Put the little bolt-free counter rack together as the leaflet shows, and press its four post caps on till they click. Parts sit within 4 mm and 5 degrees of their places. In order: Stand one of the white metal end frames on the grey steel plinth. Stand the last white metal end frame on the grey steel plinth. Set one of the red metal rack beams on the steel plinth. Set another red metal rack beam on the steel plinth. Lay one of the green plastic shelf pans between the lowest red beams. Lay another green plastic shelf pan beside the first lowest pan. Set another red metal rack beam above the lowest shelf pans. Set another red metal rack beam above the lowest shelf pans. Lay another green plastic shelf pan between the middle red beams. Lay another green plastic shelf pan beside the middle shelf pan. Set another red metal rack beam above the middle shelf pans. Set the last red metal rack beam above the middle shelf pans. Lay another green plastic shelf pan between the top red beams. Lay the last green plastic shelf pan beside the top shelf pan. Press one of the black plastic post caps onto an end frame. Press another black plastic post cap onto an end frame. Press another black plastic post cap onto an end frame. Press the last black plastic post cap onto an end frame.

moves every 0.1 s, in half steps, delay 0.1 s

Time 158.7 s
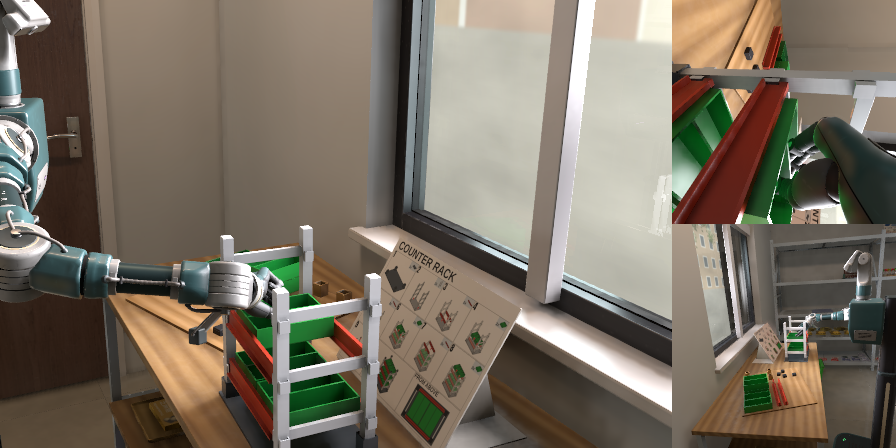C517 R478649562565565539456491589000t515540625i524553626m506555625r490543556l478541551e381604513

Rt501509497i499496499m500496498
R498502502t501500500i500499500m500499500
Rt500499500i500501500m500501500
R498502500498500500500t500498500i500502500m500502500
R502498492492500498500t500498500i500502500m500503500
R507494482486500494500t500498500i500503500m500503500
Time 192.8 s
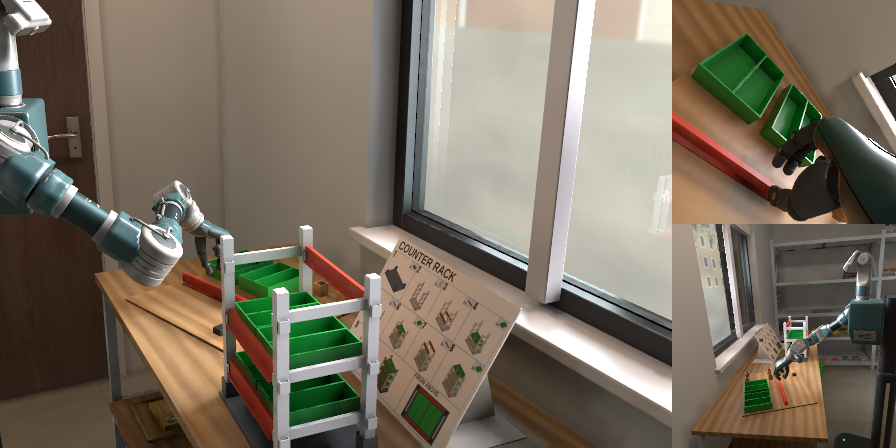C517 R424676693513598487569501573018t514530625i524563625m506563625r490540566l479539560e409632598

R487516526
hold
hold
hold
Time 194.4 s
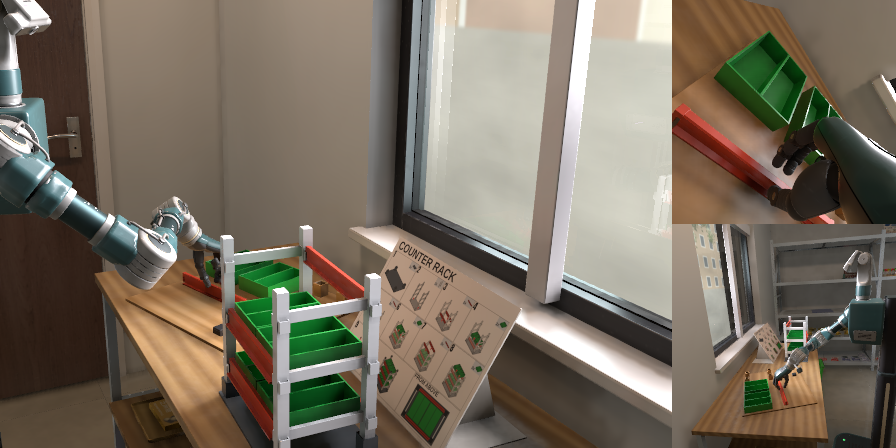C517 R423687696513598488568500573018t514530625i524563625m506563625r490540566l479539560e405636600

R498518500
hold
hold
Rt501505499i500498500m501498500
Rt501507499i500496500m501495500
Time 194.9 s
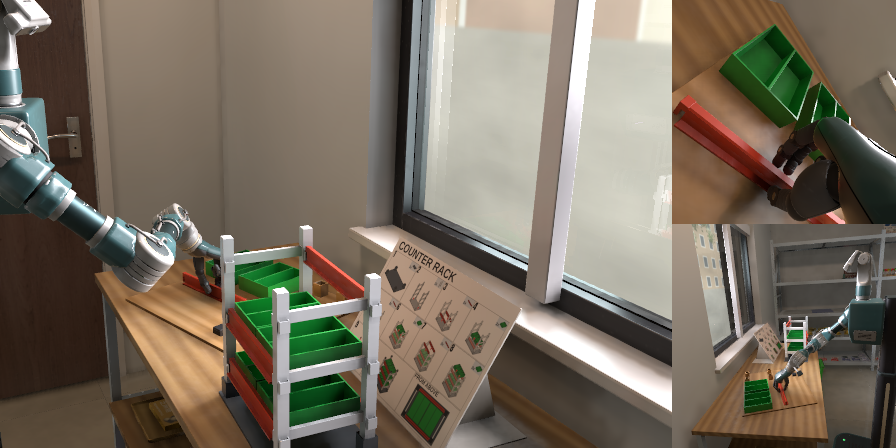C517 R422689696513598488568500573018t514530625i524563625m506563625r490540566l479539560e404637600

Ri500496500m500495500
Rt500504500i500496500m500495500
Rt500498500i500496500m500495500
Ri500495500m500500499
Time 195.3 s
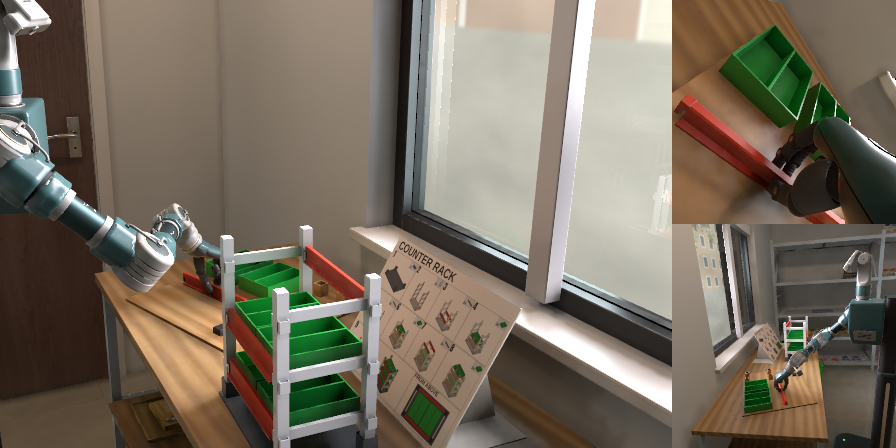C517 R422689696513598488568500573008t515536624i524559625m507558626r490540566l479539560e404637600

Rt500504499i500499500m500498499
Rt501513497i499499499m499497498r500501498l500501498
Rt502518494i499496498m499493497r500500497l501500497
Ri499494497r500500497l501500497
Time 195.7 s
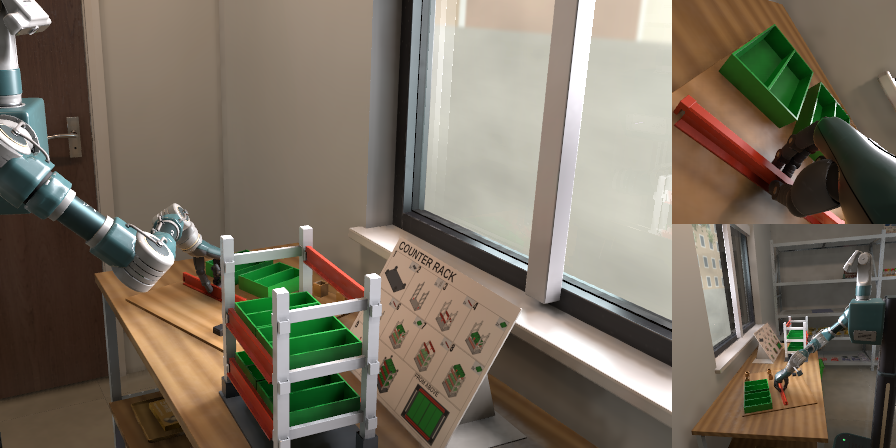C517 R422689696513598488568500573006t515537624i524558625m506558625r490540565l479539559e404637600

R498496500i499493497m500491496r500500497l501500497
R498474500t501514495r500500497
R498450500r500500497l500500498e518480499
R498438500r500500497l500500498
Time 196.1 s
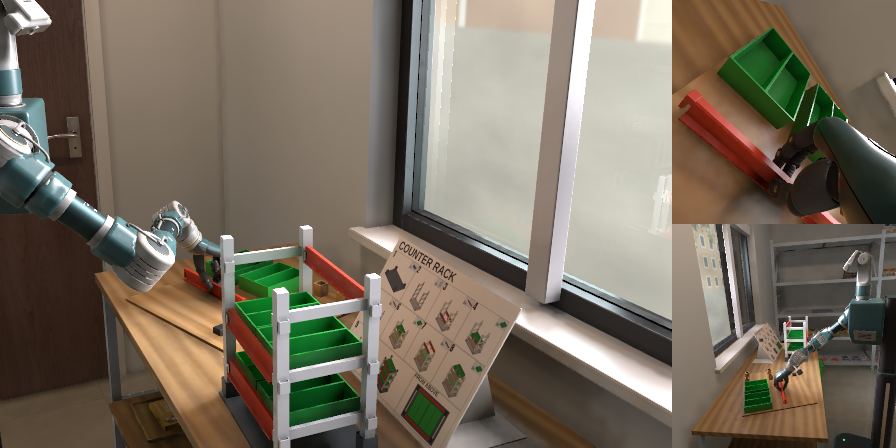C517 R422686696513598488568500573005t516537624i524558625m507557625r490540561l479539555e405636600

R498442500
R498464502r500501497l500501498
R498486502
hold
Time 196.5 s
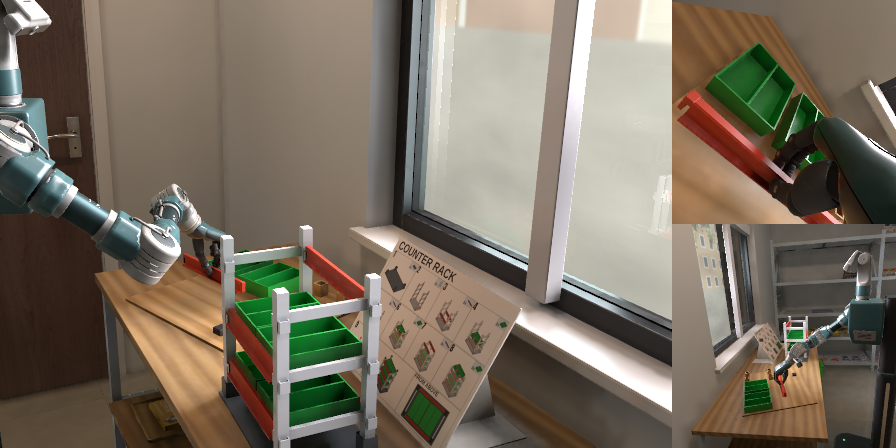C517 R422677696513598488568500573005t516537624i524558625m507557625r490540558l479540553e408632600

Rr499501499l500501499
R498496498
R498484486
R499466466500502500500r500502499l500501499
R498442440500504500500
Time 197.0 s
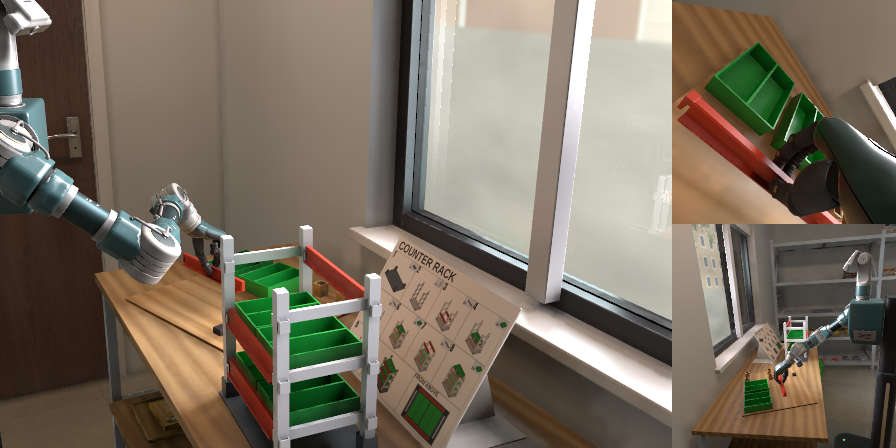C517 R423676695513598488568500573005t516537624i524558625m507557625r490541557l478541552e409632599

R499424420500506500500e524476433
R499412408500506500500e527468425
R499408404498506500500e523466427
R499406402498506500500e519464425
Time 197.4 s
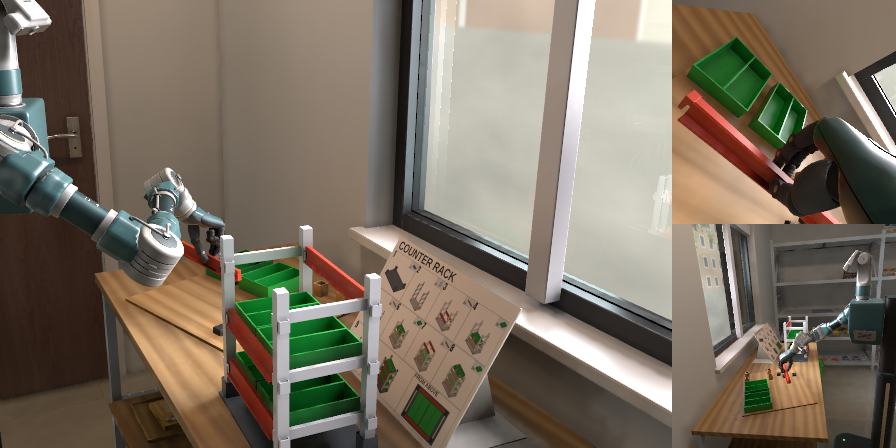C517 R423661679513598488571499571005t516537624i524558625m507557625r490543556l478542551e413628586

R499406402498506500500e517460427
R497406402498506500500e513458426
R497406404498506500500e509454428
R497406404498508500500e507448428
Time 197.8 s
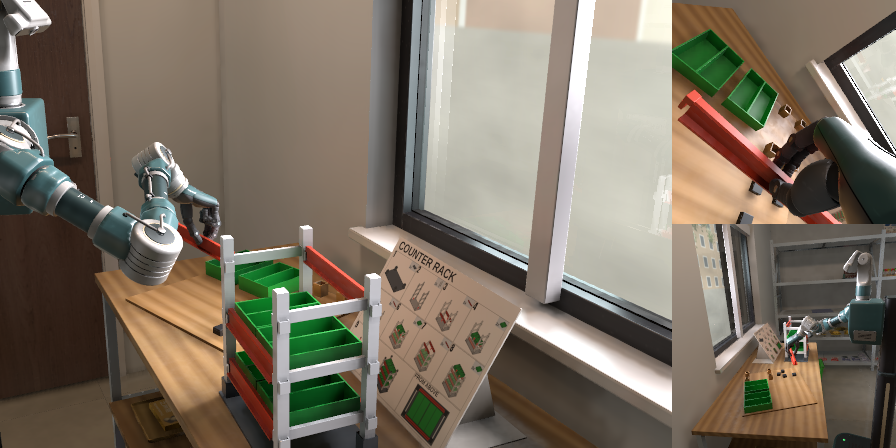C517 R424640656513598487574499567005t516537624i524558625m507557625r490543556l478542551e417618567

R499406404498508500500e507430420
R499406404498506500500e501408408
R501408402498506500500e488398398
R504414396498508502500e468416391
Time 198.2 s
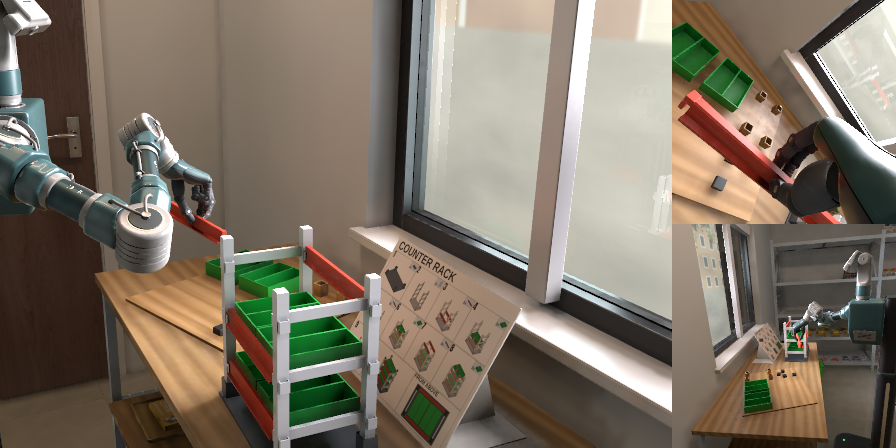C517 R424621636513598486577499564005t516537624i524558625m507557625r490543556l478542551e416601549

R508422392500508502500
R514434384500508500500
R522448381498508500500
R528466377498508500500
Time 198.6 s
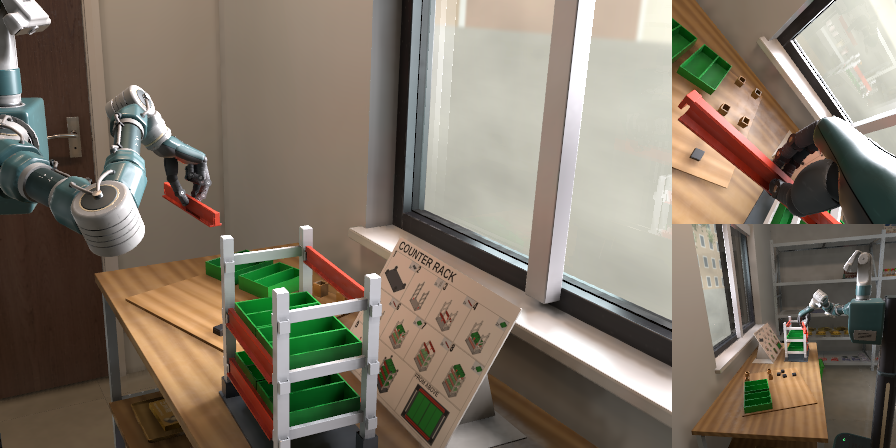C517 R427607615512598486580499560005t516537624i524558625m507557625r490543556l478542551e407592532

R534480375500508500500
R540494373500508500500
R544504375498508498500
R546512378498508498500
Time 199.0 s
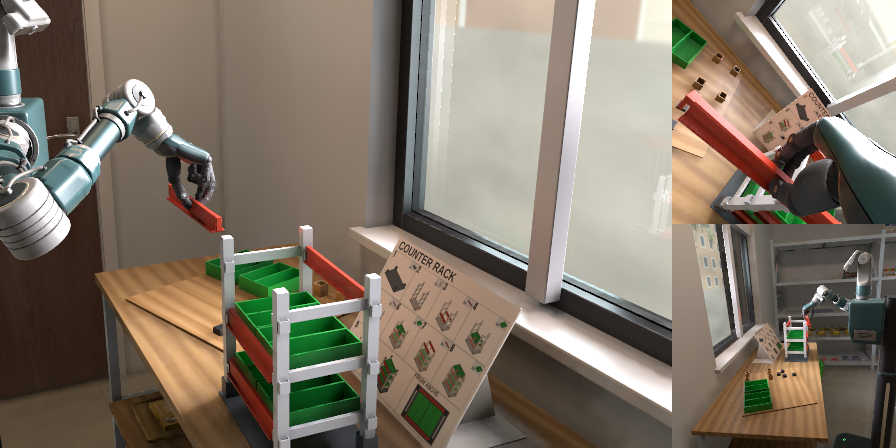C517 R434603589511598485583499555005t516537624i524558625m507557625r490543556l478542551e383586511

R546514380500508498500
R546514378500508498500
R544514377500508498500
R544514379500508500500
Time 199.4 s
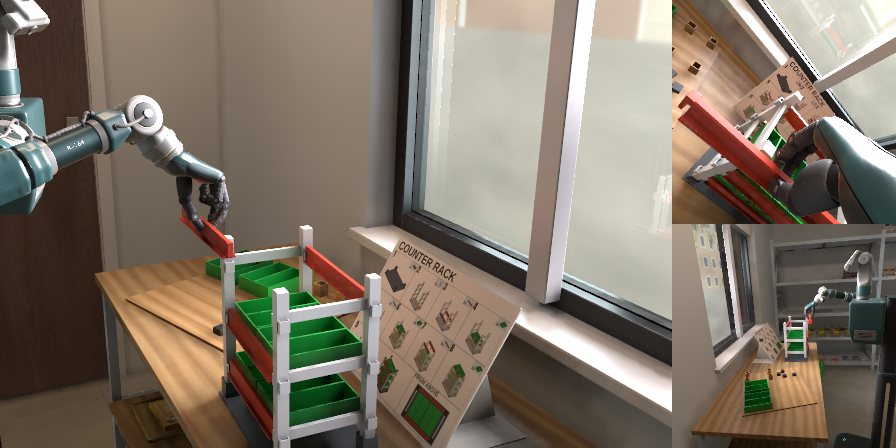C517 R445606563510598484586499551005t516537624i524558625m507557625r490543556l478542551e361575502

R544516389498508500500
R543526417498508498500
R540536453
R532538487
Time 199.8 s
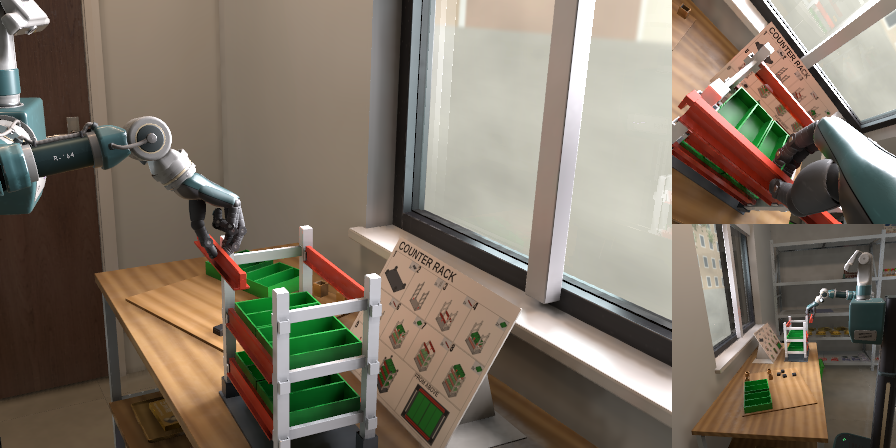C517 R455611540509598483589499546005t516537624i524558625m507557625r490543556l478542551e355571502

R526534505500502500500
R514520508
hold
R496498504498500498500
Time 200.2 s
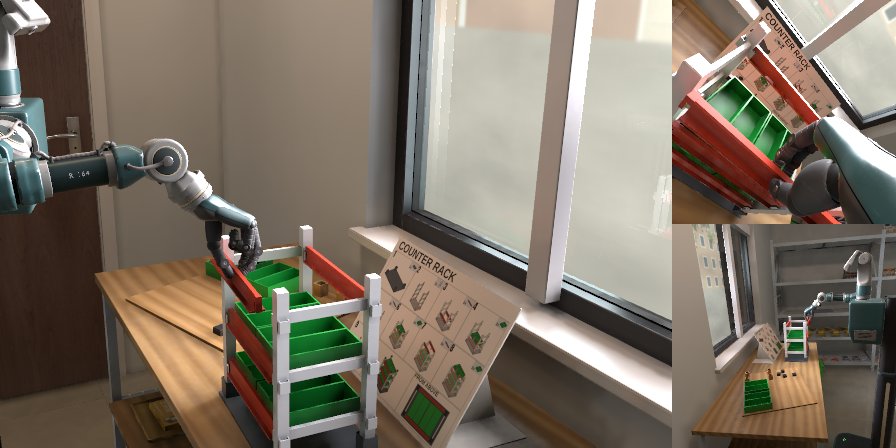C517 R461618538509598483590499544005t516537624i524558625m507557625r490543556l478542551e360574502

hold
hold
hold
hold
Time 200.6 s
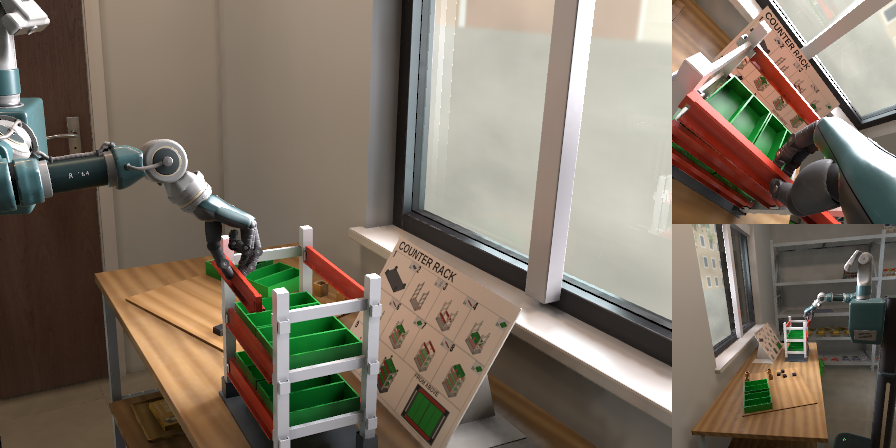C517 R460618539510598483590499544005t516537624i524558625m507557625r490543556l478542551e359574502

hold
R496496504
Rt500514495i499494498m499491495
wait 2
R506500506500504500500
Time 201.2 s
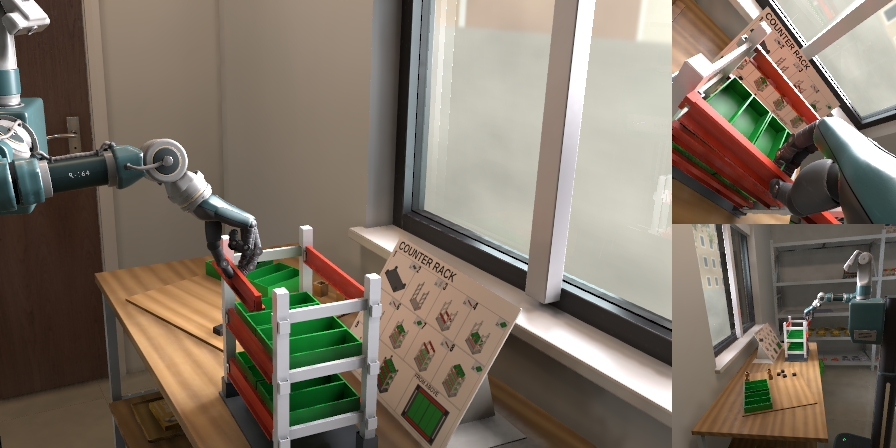C517 R460618539510598483590499544005t516537624i524558625m507557625r490543556l478542551e359574502

R514502508500506500500
R518504511500508500500
R516504511500508500500
R506500514
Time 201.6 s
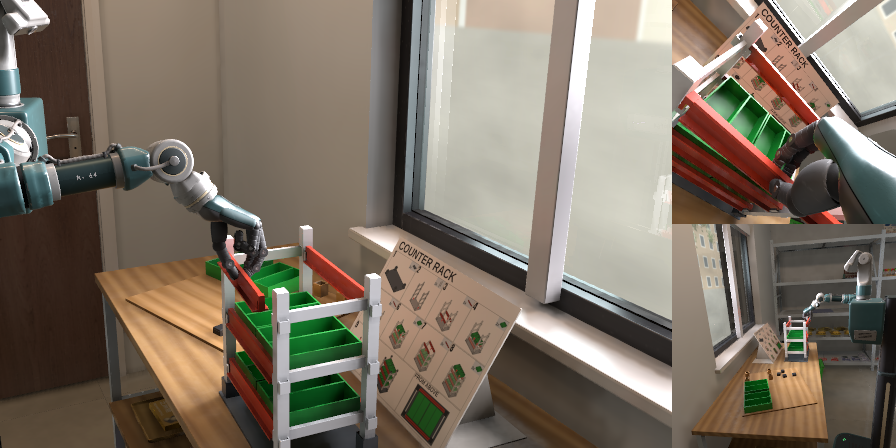C517 R463618540509598482591499541005t516537624i524558625m507557625r490543556l478542551e363577503

R497498518
R497496516500496500500
R504498512500490500500
R508498508500488500500
